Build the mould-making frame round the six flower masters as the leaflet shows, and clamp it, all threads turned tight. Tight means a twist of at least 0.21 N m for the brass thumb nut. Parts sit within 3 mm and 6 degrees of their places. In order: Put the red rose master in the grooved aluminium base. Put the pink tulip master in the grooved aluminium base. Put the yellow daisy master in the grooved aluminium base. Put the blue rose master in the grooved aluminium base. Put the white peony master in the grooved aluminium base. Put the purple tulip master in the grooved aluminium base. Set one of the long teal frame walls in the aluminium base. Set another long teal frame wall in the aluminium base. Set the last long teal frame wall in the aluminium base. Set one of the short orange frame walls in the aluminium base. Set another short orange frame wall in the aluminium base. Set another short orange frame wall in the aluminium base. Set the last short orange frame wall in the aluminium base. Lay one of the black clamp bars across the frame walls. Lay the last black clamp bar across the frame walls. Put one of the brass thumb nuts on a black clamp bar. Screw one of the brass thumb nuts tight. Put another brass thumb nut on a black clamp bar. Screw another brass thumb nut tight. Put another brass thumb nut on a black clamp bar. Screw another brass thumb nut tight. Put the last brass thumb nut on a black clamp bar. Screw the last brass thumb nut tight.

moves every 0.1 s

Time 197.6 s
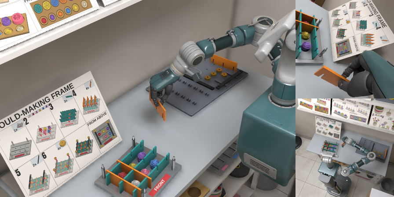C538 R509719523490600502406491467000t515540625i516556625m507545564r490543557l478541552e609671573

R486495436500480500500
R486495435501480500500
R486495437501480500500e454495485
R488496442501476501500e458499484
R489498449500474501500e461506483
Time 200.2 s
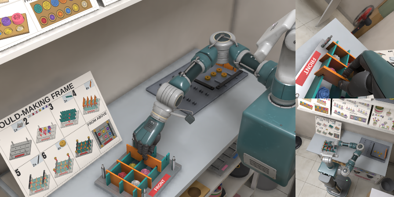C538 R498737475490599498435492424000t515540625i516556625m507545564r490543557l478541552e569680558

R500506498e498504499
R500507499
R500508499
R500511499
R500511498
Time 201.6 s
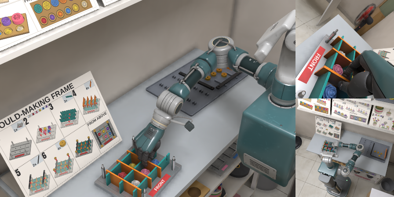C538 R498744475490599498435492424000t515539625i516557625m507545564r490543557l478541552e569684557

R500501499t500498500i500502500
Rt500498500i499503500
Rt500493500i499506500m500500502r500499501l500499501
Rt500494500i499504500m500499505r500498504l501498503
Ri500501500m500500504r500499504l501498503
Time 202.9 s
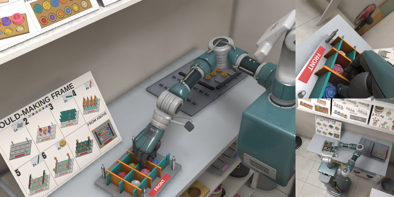C538 R498745475490599498435492424005t515532625i516561625m506544574r490540565l479539560e569684557

hold
Rm500499501r500500501
R500501499
hold
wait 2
R500489498
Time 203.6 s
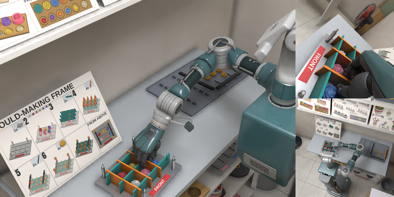C538 R498745475490599498435492424005t515532625i516561625m506544574r490540566l479539560e569685557

R500478499t500499500i500502500
R502470503
R506471509
R512476521
R517484531501502500500e531488518
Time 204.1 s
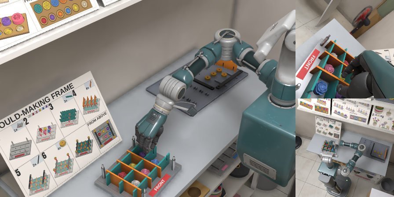C538 R501731481489599498435492424007t515531625i516562625m506544574r490540566l479539560e574678561

R518491531501511500500
R515496526500522500500
R516498528500529500500
R520500537500532500500
R526500547501532501500
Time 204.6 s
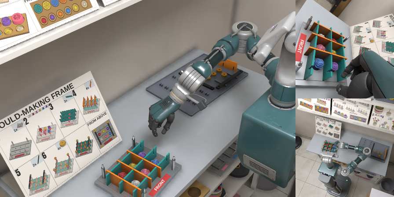C538 R511730500489599503409492459007t515531625i516562625m506544574r490540566l479539560e590674569

R529501553500531501500
R530501554500530500500
R529501555500529500500e551503507
R529501554501529500500e549500504
R529501555501530500500
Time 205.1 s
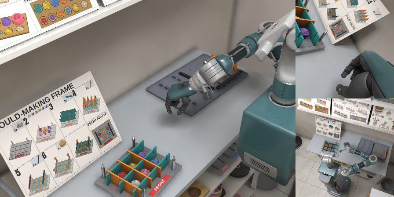C538 R526730529491599508401490510007t515531625i516562625m506544574r490540566l479539560e617677574

R530502555501530500500
R529501555500530500500
R529501555500530500500
R529500555500530501500e536501493
R529500555501530501500e531501493
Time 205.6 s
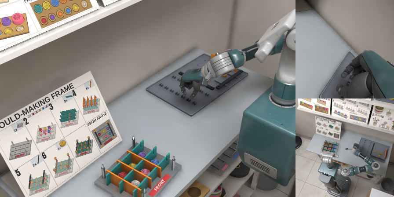C538 R542731558495599511421489560007t515531625i516562625m506544574r490540566l479539560e638679572

R529500555500530500500e526500493
R529501555500530500500e522502494
R529501556500530501500e520502494
R530501556500530501500e515501494
R530500555500529500500e510499496
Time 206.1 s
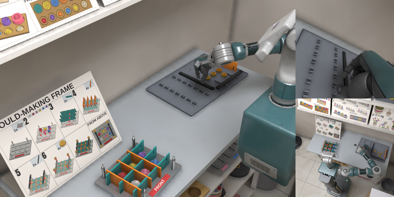C538 R557731587499599511462489592007t515531625i516562625m506544574r490540566l479539560e649680568

R529500555500529500500
R529500555500530501500
R529500555500530501500
R529500555500530501500
R529500555500530501500
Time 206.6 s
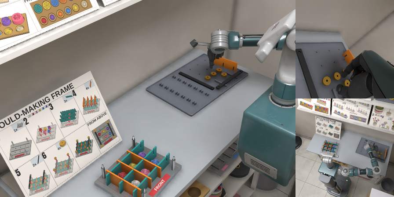C538 R573732616503600509515491598007t515531625i516562625m506544574r490540566l479539560e649680568

R529500554500530501500
R525500548500530501500
R521500541500531501500
R516501532500529501500
R514502527500524501500
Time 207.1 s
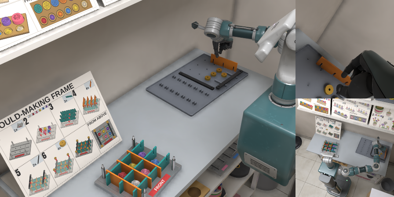C538 R585733639505600505563493578007t515531625i516562625m506544574r490540566l479539560e639681572

R515507528500514500500e480497505
R517513530500505500500e486497503
R513516523e491504501
R507517511e494509501
R501511502e497506500
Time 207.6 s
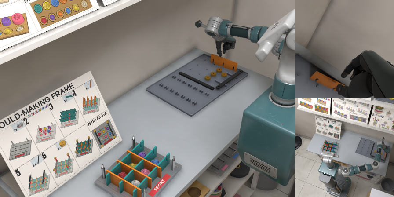C538 R591740650505600504569494572007t515531625i516562625m506544574r490540566l479539560e632682573

hold
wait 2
R500499499
hold
R500504499
R501511499
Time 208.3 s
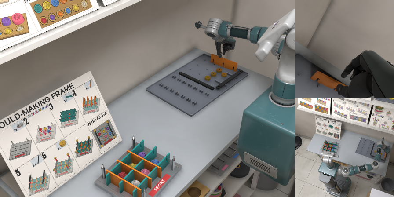C538 R590741650505600504569494572007t515531625i516562625m506544574r490540566l479539560e632683573

R501516499
R501517499
R500512499
hold
hold
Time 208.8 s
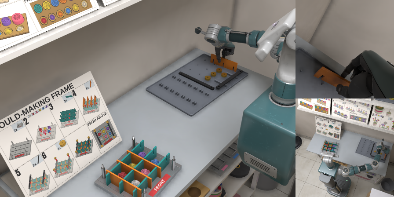C538 R591748650505600504569494572007t515531625i516562625m506544574r490540566l479539560e631685573

hold
R500499498t500506500i500496500
hold
Rt500506500i500495500
Rt500506500i501495500
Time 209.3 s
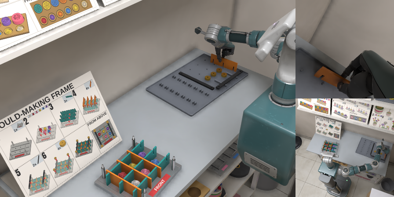C538 R591748650505600504569494572000t515537625i516558626m506544574r490540566l479539560e631685573

Rt500505500i501495500
Rt500505500i501495500
Rt500505498i500496498m500500499r500500499
Rt501509497i501492497m500500497r500500497l500500498
Ri501493497
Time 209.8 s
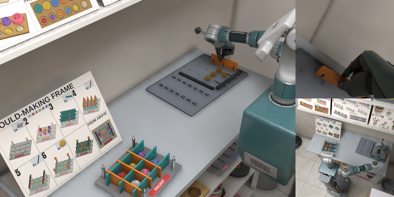C538 R591748650505600504569494572000t515540625i516556626m506544572r490540564l479539558e631685573

Rt501509497i502492497m500500497r500500497l501500497
R500496498i501492497m500500497r500500497
R500492498m500500497r500500497l501500498
R500488499m500500497r500500497l500500498
R500485499
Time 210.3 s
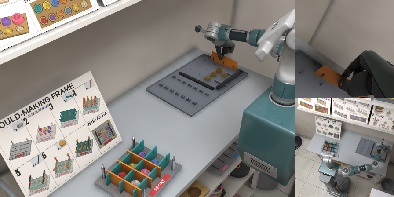C538 R591745650505600504569494572000t515540625i516556625m507544568r490540560l479539555e632685573

R501487499m500500497r500501498l500501498
R500492498
hold
Rm500501498r499501499l500501499
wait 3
R501498499
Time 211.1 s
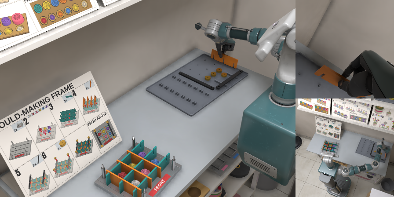C538 R591742650505600504569494572000t515540625i516556625m507545564r490542558l478541553e632684573

hold
hold
hold
R499488496
R497478493
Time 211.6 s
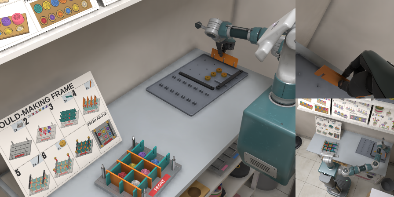C538 R590739650505600504569494572000t515540625i516556625m507545564r490542558l478541553e632683573

R490473482501501501500e505489500
R484477469
R477482458500500500500
R473487452499499499500
R470492447
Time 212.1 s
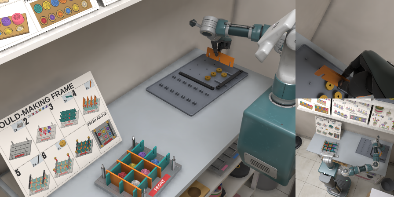C538 R580730632504600505569493572000t515540625i516556625m507545564r490542558l478541553e635680572

R468494443499499499500e490498501
R468495441e486497502
R467494441e480497503
R467495441499499500500
R466494441
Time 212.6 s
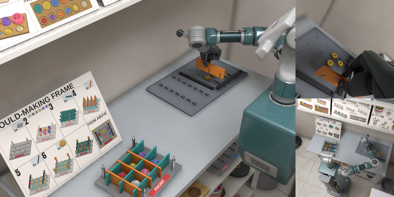C538 R564727603505600505567493574000t515540625i516556625m507545564r490542558l478541553e627678573

R467495441499499499500e464461498
R467493441e458449494
R468492442499500499500e456454490
R467494441e453460486
R468495442e450457479
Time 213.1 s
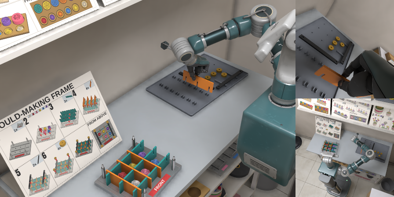C538 R547725574506600504567493574000t515540625i516556625m507545564r490542558l478541553e606658570

R468494441499499500500e448460473
R467493441e450469471
R467494441e450475467
R467495442498500499500e451478463
R468494442e453480459
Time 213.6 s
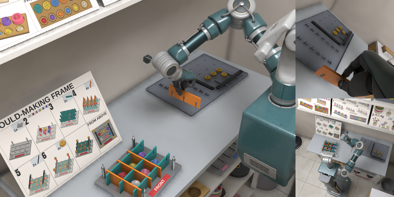C538 R530722544507600503566493575000t515540625i516556625m507545564r490542558l478541553e580642554

R468494442499499500500e457490462
R468494442e460499464
R468495442499499500500
R467495442e462519471
R468495442499499500500e462535478
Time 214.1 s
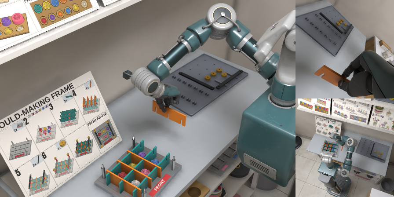C538 R513719515508600503565493576000t515540625i516556625m507545564r490542558l478541553e559642535

R469497444499499500500e464538476
R472500448e468526466
R476504454500499500500e474513460
R482512464
R487520474
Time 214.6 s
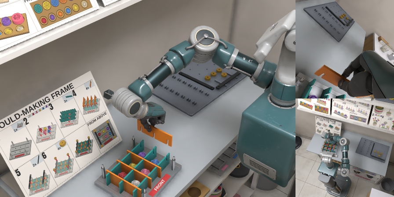C538 R501722492509600502564493577000t515540625i516556625m507545564r490542558l478541553e544654518

R493523487e490523491
R498520496e494521500
R501512501e498513504
hold
hold
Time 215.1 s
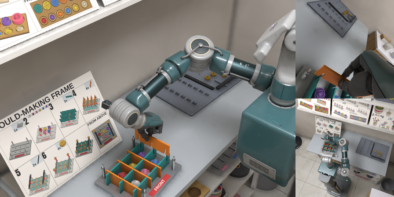C538 R499729490508600502564493577000t515540625i516556625m507545564r490542558l478541553e541662516

R501499499
hold
hold
hold
R502500500
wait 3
R502504500499499500500
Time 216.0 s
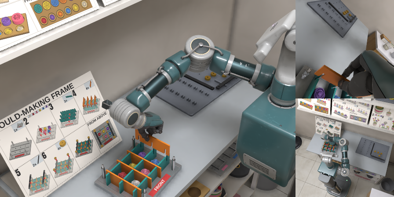C538 R499729490508600502564493577000t515540625i516556625m507545564r490542558l478541553e541662517

R503507500
R503508500
R502506500
R501507500
R501508499
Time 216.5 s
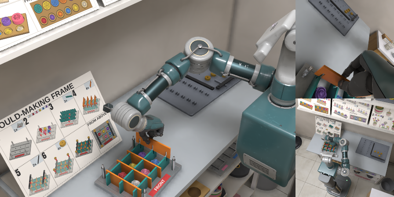C538 R500733490508600501563494577000t515540625i516556625m507545564r490542558l478541553e541664518

R501510499e498503497
R501510499e499501497
R501509500
R501508500
R501507500
